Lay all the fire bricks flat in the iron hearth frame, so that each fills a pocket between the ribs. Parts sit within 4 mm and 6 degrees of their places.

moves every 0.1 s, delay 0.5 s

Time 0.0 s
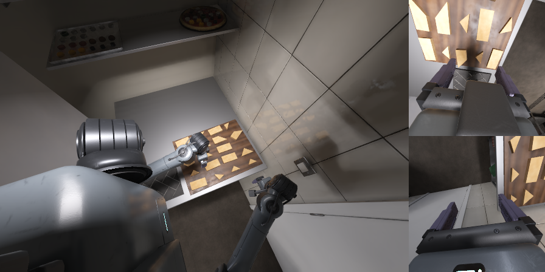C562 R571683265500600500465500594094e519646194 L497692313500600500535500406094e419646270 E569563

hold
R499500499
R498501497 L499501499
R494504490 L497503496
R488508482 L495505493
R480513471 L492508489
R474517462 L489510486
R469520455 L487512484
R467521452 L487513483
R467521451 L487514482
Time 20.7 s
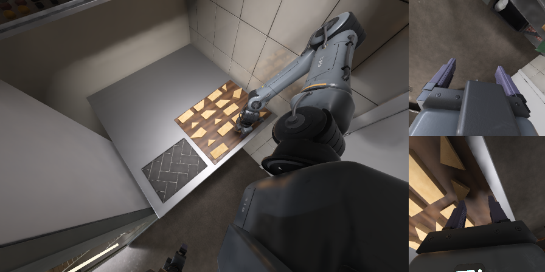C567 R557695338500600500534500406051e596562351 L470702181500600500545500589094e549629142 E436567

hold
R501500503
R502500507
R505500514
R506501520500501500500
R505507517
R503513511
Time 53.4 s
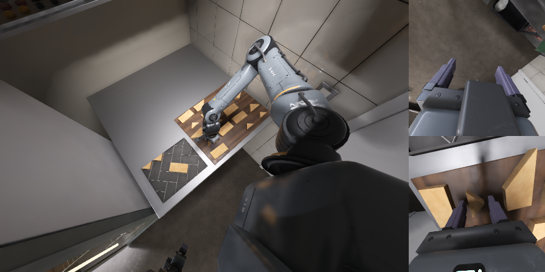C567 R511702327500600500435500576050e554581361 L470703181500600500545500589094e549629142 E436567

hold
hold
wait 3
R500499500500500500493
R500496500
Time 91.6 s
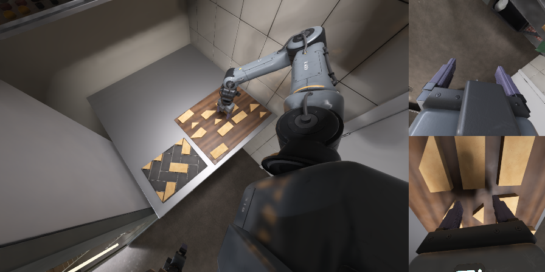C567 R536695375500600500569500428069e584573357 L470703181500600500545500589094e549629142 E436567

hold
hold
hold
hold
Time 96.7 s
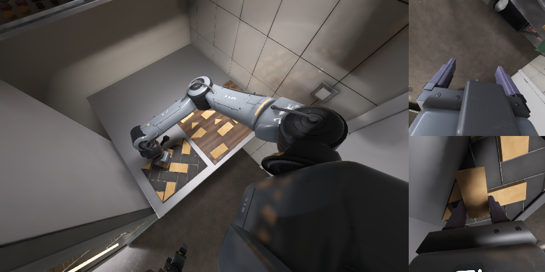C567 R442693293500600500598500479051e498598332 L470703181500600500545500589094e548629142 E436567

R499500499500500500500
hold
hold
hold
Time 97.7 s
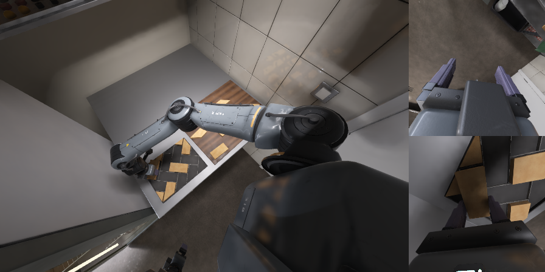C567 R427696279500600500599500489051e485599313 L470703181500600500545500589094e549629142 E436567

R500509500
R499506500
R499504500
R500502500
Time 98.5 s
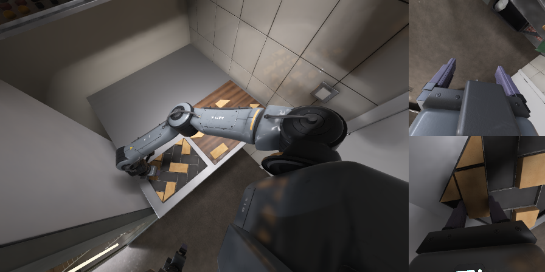C567 R427704279500600500599500489051e485602310 L470703181500600500545500589094e549629142 E436567

hold
hold
hold
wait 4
R500498500
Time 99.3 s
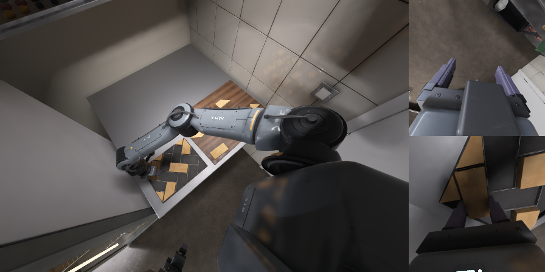C567 R427704279500600500599500489051e485602309 L470703181500600500545500589094e549629142 E436567

R500494500
R502487502500501500500
R505482505
R512481512500503500500
R521484520500506500500
R533492530500508500500
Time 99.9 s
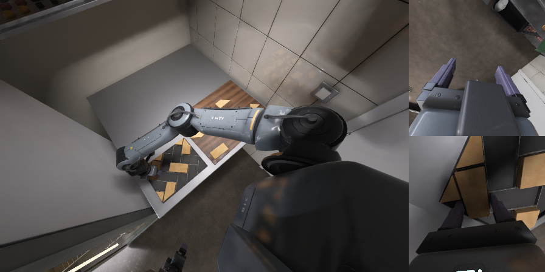C567 R427704279500600500599500489063e485602310 L470703181500600500545500589094e549629142 E436567

R541497537500510500500e535499546
R546500541500511499500e541498545
R547500543499512499500e546497543
R548501543499512500500e550496540
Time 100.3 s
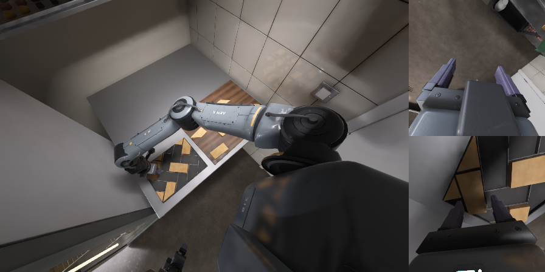C567 R429697282500600500599500486063e487600317 L470703181500600500545500589094e549629142 E436567

R549501543500512500500
R548500543500511499500
R548500543500511499500
R548500544500512500500
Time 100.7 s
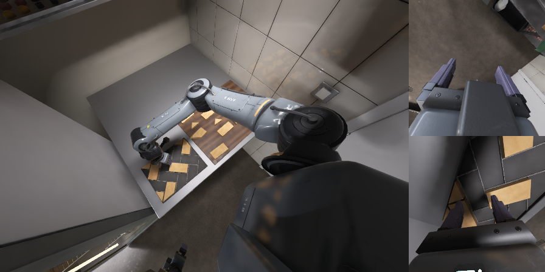C567 R446695297500600500596500472063e502599335 L470702181500600500545500589094e549629142 E436567

R548501544500512500500
R548500543500512500500
R548500543500512500500
R548500544500512500500e548478506
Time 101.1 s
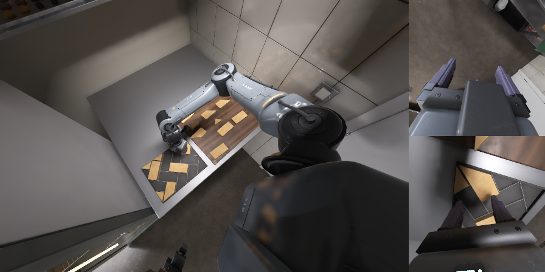C567 R468695315500600500590500455063e525597351 L470703181500600500545500589094e549629142 E436567

R547500543500512500500e544477503
R545500542500511500500
R543501539500510500500
R536501532500509500500
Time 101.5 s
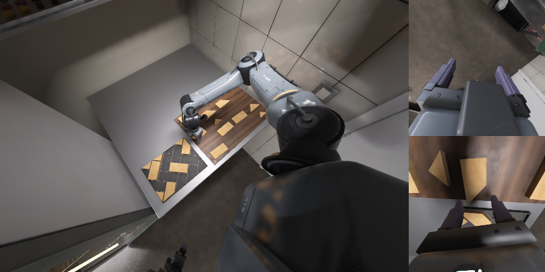C567 R489695334500600500580500440063e549591359 L470703181500600500545500589094e549629142 E436567

R526501523500507500500
R515501514500504500500
R507501506
R502500502
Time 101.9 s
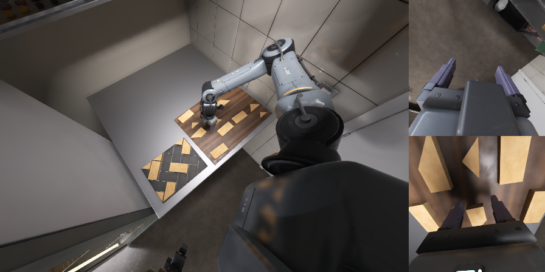C567 R508695351500600500569500428063e570581360 L470703181500600500545500589094e549629142 E436567

hold
hold
R500500500
hold
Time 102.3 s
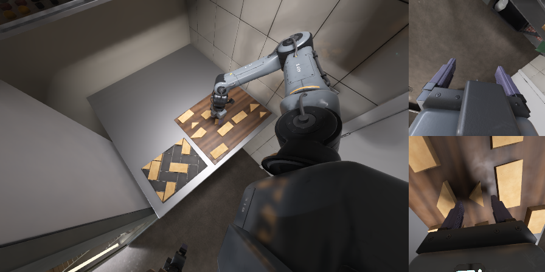C567 R523695364500600500560500420063e578577358 L470703181500600500545500589094e549629142 E436567

hold
R500506501
R499512502500501500500
R499514501
R500512500
R500507500
R500502500
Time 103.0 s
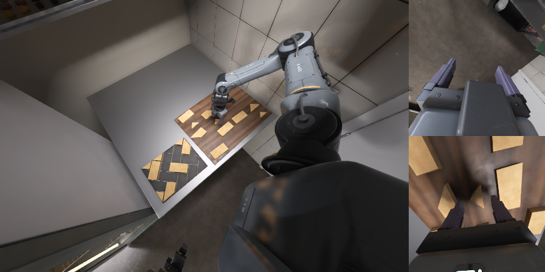C567 R523695364500600500560500420063e579576358 L470703181500600500545500589094e549629142 E436567

hold
hold
R500500500500500500463
hold
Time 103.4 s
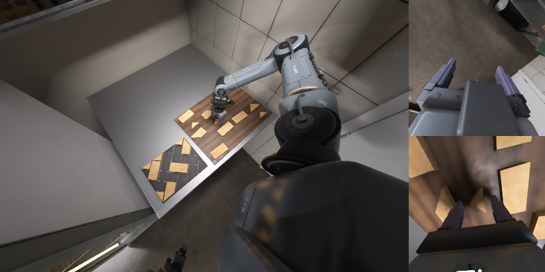C567 R523701365500600500559500419063e576579359 L470703181500600500545500589094e549629142 E436567

hold
hold
hold
hold
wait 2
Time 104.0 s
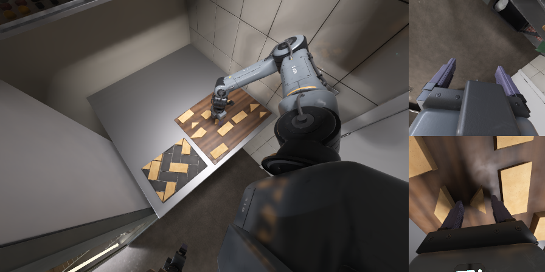C567 R523701365500600500559500419063e576579359 L470703181500600500545500589094e549629142 E436567

R500500500500500500493
R500498500
R500494500
R498486499
R495480496500502500500
R486480489500506500500
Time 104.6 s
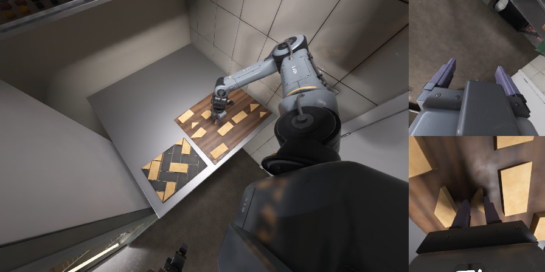C567 R523701365500600500559500419033e576579359 L470703181500600500545500589094e549629142 E436567

R476484481500510500500
R463491471500515500500
R454497464500519499500e463518504
R449500459500520500500e455519503
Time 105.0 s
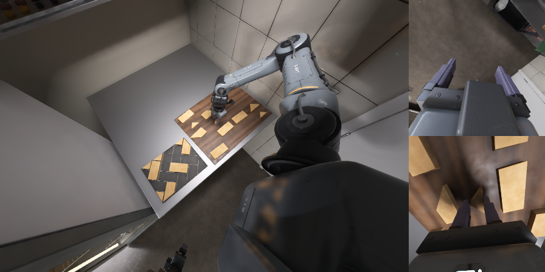C567 R522697364500600500559500419033e577578359 L470703181500600500545500589094e549629142 E436567

R447500457500521500500
R447500457499522500500
R447500457499523500500
R447500457500523500500
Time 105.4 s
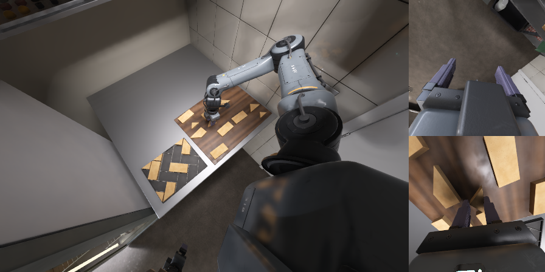C567 R512691357500600500546500411033e573579359 L470703181500600500545500589094e548629142 E436567

R446500457500522500500
R446499457500522500500e439509477
R447499457500523500500e438501474
R447499457500522500500e440498469
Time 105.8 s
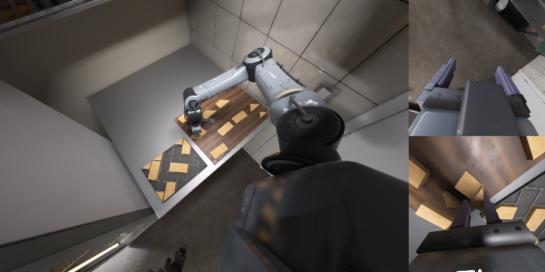C567 R486691336500600500512500401033e552589359 L470702181500600500545500589094e548629142 E436567

R447500457500522500500e445502463
R447501457500522501500e450505457
R447502457500522501500
R449504458500522500500
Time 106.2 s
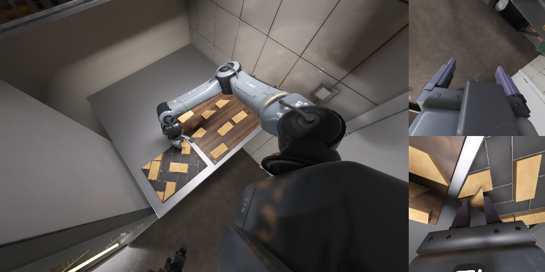C567 R463691317500600500478500403033e526597351 L470703181500600500545500589094e548629141 E436567

R453506461500520500500
R461507468500516501500
R471507477501512501500
R483506488501507501500
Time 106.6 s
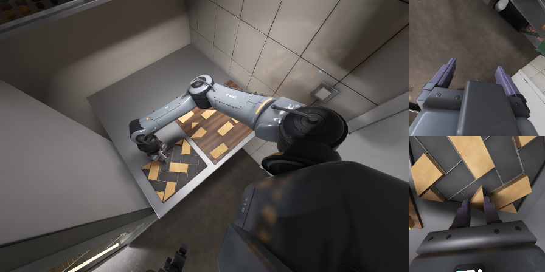C567 R439691299500600500446500416033e501597336 L470702181500600500545500589094e548629141 E436567

R492503494500503500500
R497501499500501500500
hold
hold
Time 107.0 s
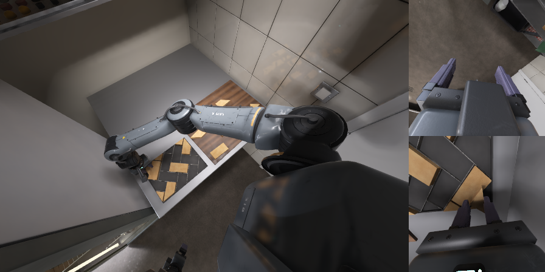C567 R420695282500600500427500432033e484600311 L473703181500600500543500590094e552630143 E436567

hold
hold
R500503501
R500507501500501500500
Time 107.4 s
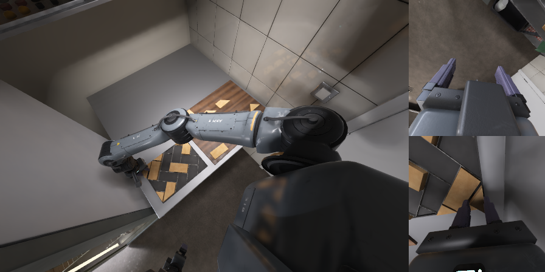C567 R416695281500600500422500437033e480599302 L470703181500600500545500589094e549629142 E436567

R500510500
R500511500
R500510500
R500508500
R500506500
R500504500
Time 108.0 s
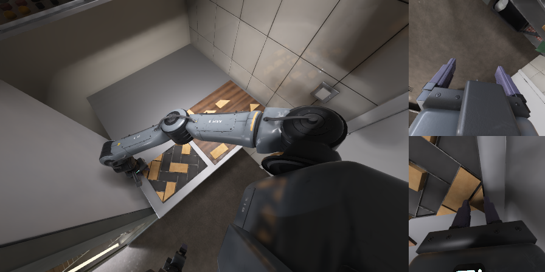C567 R416696281500600500422500437033e480600302 L470703181500600500545500589094e549629142 E436567

hold
hold
R500500500
hold
